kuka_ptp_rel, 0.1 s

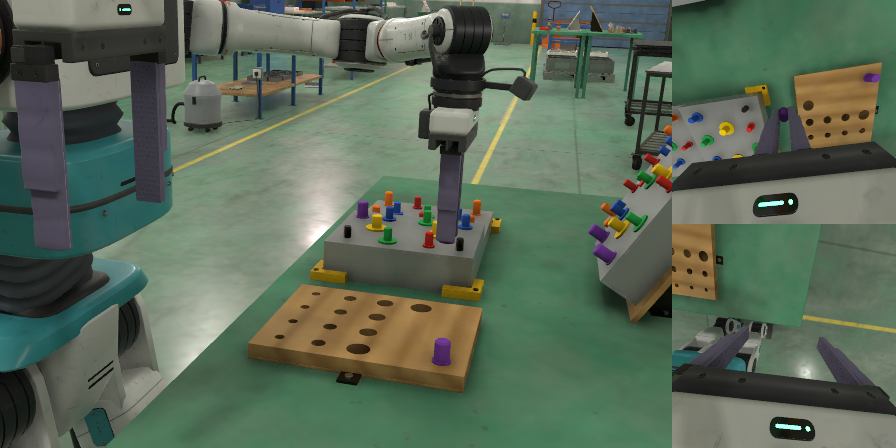R joints 117 78 -87 132 115 -108 58, 289 -309 244, 0 0 -100, 0 -100 0, 128. L joints 83 35 -79 91 -95 97 -125, 501 167 112, 0 -1 -100, 0 -100 1, 16. Torso joints 389. Base. Camera 618 -824 413, -25 92 -29, 96 27 3

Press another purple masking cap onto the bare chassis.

L: PTP_REL {A1 -0.09, A2 2.36, A3 0.22, A4 -0.36, A5 0.05, A6 -0.07, A7 -2.72}
L: GRIP(15.2)
